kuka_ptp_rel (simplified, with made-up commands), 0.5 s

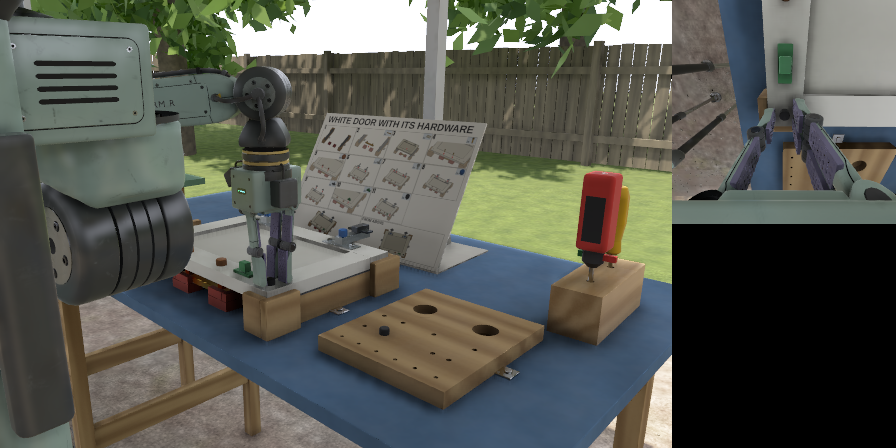R joints -95 99 70 140 -111 -96 41, 493 110 87, 0 0 -100, 100 0 0, 22. Torso joints 620. Base. Camera 12 -501 360, 69 68 -26, 70 -71 0

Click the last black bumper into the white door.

PTP_REL {A1 0.11, A2 0.65, A3 -2.01, A4 -0.79, A5 -1.89, A6 -0.97, A7 0.10}
GRIP(24.1)
